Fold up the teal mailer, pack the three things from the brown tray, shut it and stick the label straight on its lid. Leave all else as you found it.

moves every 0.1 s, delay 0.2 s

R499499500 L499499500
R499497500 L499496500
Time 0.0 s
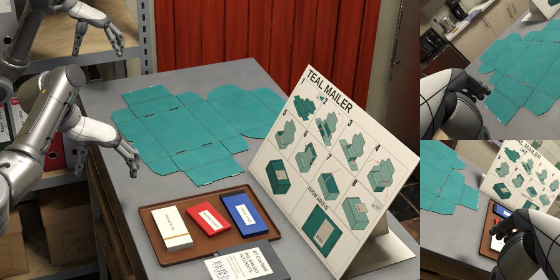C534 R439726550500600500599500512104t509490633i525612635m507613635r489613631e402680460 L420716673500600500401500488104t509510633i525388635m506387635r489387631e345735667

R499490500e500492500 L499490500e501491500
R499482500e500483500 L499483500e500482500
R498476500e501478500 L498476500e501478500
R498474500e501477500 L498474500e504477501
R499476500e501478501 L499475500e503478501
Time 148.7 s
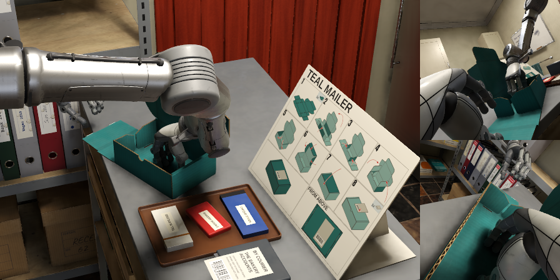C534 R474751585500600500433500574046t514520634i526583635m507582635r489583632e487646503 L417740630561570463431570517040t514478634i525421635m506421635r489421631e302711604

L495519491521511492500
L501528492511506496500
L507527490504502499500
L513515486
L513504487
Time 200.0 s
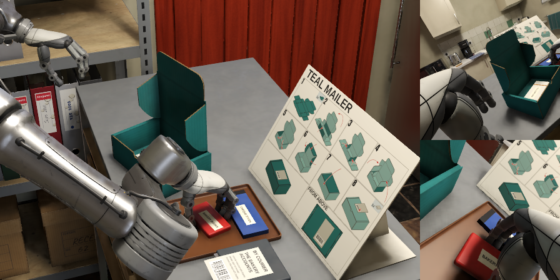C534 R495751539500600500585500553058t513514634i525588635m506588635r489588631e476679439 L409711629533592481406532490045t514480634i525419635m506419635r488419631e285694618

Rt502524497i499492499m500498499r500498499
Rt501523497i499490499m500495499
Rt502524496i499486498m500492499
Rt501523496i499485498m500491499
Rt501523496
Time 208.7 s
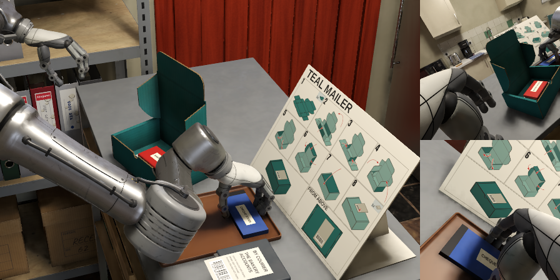C534 R515750544500600500594500534063t512511634i525591635m507591635r489591631e479679449 L409711629533592481406532490045t514480634i525419635m506419635r488419631e285694618

hold
hold
Rm499499500
hold
R499500500
hold
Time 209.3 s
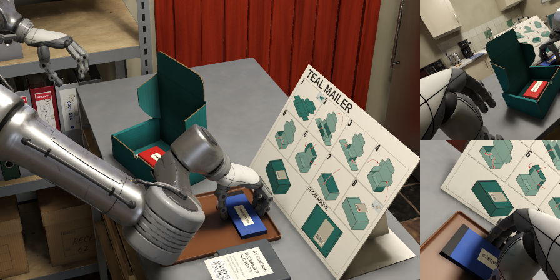C534 R515750544500600500594500534063t512511634i525591635m506591635r489591631e478680449 L409711629533592481406532490045t514480634i525419635m506419635r488419631e285694618

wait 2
Rt501503500i500496500m501497500r500496500
Rt501507500i500493500m501493500r500493500
Rt502510500i500490500m500490500r500494500
Rt500504500i499498500m500499500r500496500
Rt501514499i499495500m500499500r500499500
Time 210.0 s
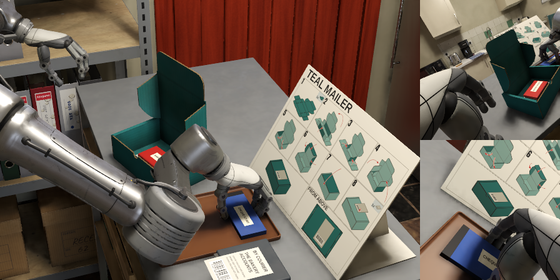C534 R514751544500600500594500534057t513514634i525587635m507587635r489587631e478680449 L409711629533592481406532490045t514480634i525419635m506419635r488419631e285694618

Rt502524496i499491499m500498499r500498500
Rt502524496i499489499m500496499r500497500
Rt502525496i499486498m500492499
Rt501524496i499485498
Rt501524496
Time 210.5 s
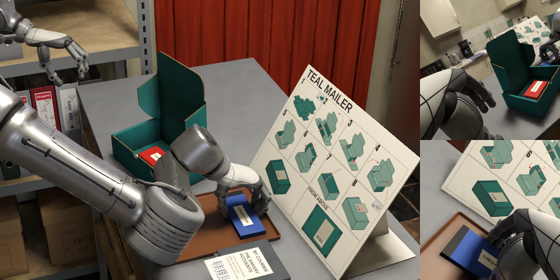C534 R514751544500600500594500534055t513516634i525587636m507587635r489587632e478680449 L409711629533592481406532490045t514480634i525419635m506419635r488419631e285694618

Rt501524495i499486498
Rt501524495
Rt501524495
Rt501524495
Rt501524496
R498486500t501524496
R496462500t501524496e510482497
R489448502500497500500t501524495e513475495
R476449505500493500500t501524495e511478496
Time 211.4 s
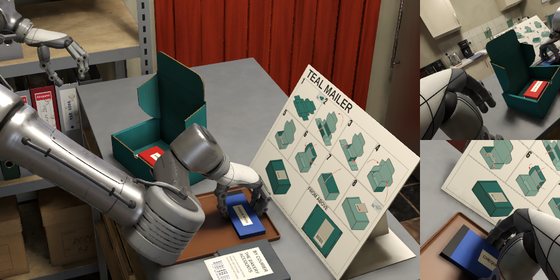C534 R514749544500600500594500534055t513515634i525586635m507586635r489586632e479679449 L409711629533592481406532490045t514480634i525419635m506419635r488419631e285694618

R462465508500489500500t501524495e506488499
R450485512500486500500t501524496e501500504
R445498515500486501500t501524496r500496499e497510511
R444501518500488501500t501524496e495516517
R445501522500491500500t501524496e495518526
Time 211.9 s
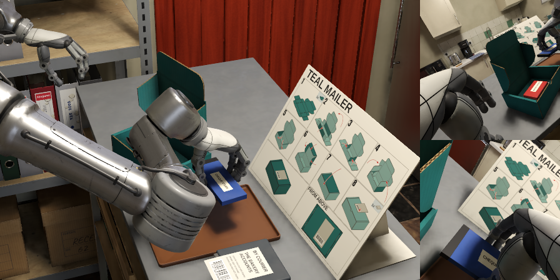C534 R498729548501600500588499548055t513515634i525586635m507586636r489586632e483671446 L409711629533592481406532490045t514480634i525419635m506419635r488419631e285694618

R447500526500493500500t501525496
R452500533500495501500t501525496
R458499540500497501500t501525496e490518551
R469500545t500525495e490512555
R483501550t500525495e490507555
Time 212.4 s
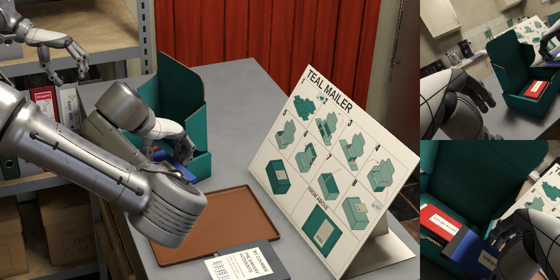C534 R470730562500600500579500561055t513515634i525586635m507586635r489586631e479682462 L409711629533592481406532490045t514480634i525419635m506419635r488419631e285694618

R497505550t500525495e490502548
R508511544t500525495e491500538
R512518530t500524495e492502523
R509522512t500524496e493505509
R505521501t500524496
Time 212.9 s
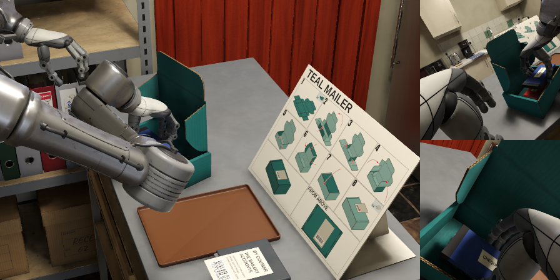C534 R463733588500600499579501562055t513515634i525586635m507586635r489586631e473685489 L409711629533592481406532490045t514480634i525419635m506419635r488419631e285694618

R502519498t500524496
R500513498t500524496
Rt500525495i500487498
R501500498t500525495
R501499498t500525495
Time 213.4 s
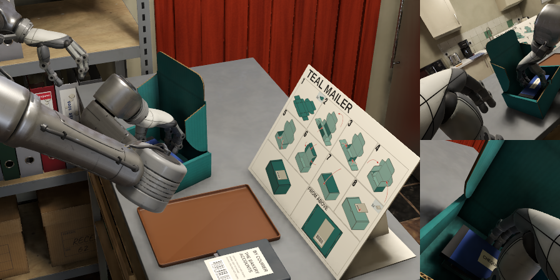C534 R465744592500600500578500562055t513515634i525586635m507586635r489586631e470689490 L408711629533592481406532490045t514480634i525419635m506419635r488419631e285694618

Rt500525496
Rt500525496
Rt500525496
Rt500525495
R501499498t500525495
Rt500525495
Rt500525495
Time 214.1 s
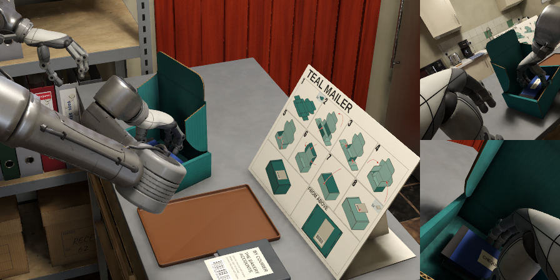C534 R465744592500600500578500562055t513515634i526586635m507586635r489586631e470689490 L408711629533592481406532490045t514480634i525419635m506419635r488419631e285694618

Rt500524495m499493498
Rt500519498i499490499m500495499r500497500
Rt500506500i500497500m500498500r500499500
Rt500499500i500501500m500501500r500501500
hold
Ri500501500m500501500r500501500
Rt500500499i500501500m500501500r500501500
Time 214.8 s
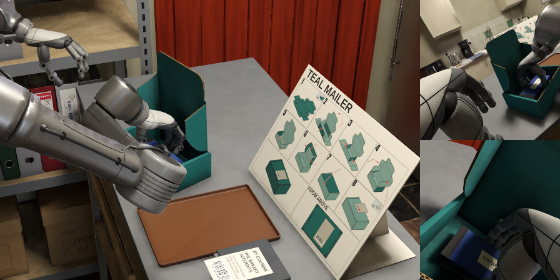C534 R465744592500600500579500562058t512513634i526587635m507587635r489587631e470689490 L408711629533592481406532490045t514480634i525419635m506419635r488419631e285694618

Rt500498500i500503500m500503500r500503500
Rt499494500i500507500m500506500r500507500
Ri500505500r500506500
Rt500497500i499503500m500503500
hold
Rt500501500
R499495498
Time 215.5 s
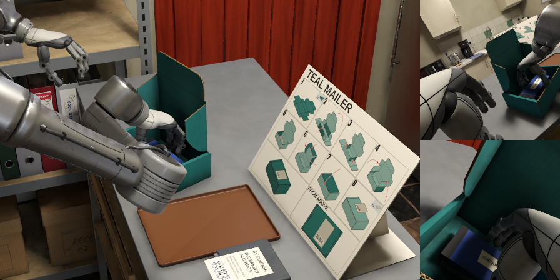C534 R465744592500600500578500562070t512508634i525594635m507593635r489594631e470689490 L408711629533592481406532490045t514480634i525419635m506419635r488419631e285694618

R496474496
R494456494e512485503
R495467495
R498488497
hold
hold
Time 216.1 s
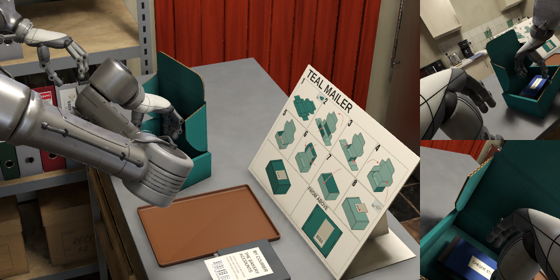C534 R463732591500600500579500562069t512508634i525594635m507593635r489594631e474685490 L408711629533592481406532490045t514480634i525419635m506419635r488419631e285694618

R494495476t500502500i500498500m500498500r500498500 L514487502500499501500t500497500i500502500m500502500r500502500
R491490454t501506500i500495500m500495500r500495500 L528475505501498501500t501494500i500505500m500505500r500505500
R503489446t501509500i500492500m500491500r500491500e512495456 L535471506501498502500
R517490448t502511500i500490500m500490500r500489500e514487452 L535472506501498502500t501495500i500505500m500505500r500505500
R526491452t502511500i500489500m500489500r500489500e514483450 L534471507501497501500t500496500i500502500m500501500
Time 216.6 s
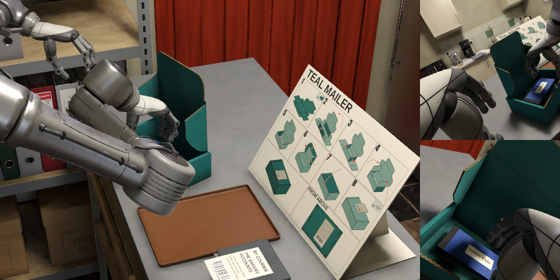C534 R461729581500600501578500562065t512510634i525592635m507591635r489592631e475686482 L415706631533593482406531489041t514478634i525421635m506421635r488421631e292693622

R531492455497498500500t502510500i500489500m500489500r500489500e514476452 L532471507500497501500t501486497i499508499m500504499
R534491462485485500500t501509501i500489500m500489500r500489500 L532472507500497502500t500499500i500501500m500501500
R536490471474471500500t501508501i500489500m500489500r500489500 L533472506501497502500t500491498i500506499m500504499
R534490484473466503500t501509500i500488500m500489500r500489500 L535474501501496502500t499506501i501498500m500500501
R530490494476465508500t502510500i500494500m500494500r500495500 L536476496502494503500
